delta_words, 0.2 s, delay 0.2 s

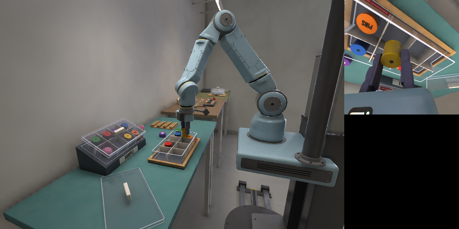R 61 282 725, 1 100 0, 40 0 -92, 32. Camera 375, -1 27 96, 100 3 0

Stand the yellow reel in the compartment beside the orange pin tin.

R right 1 down 5 near 5 tipaway 0 close 5
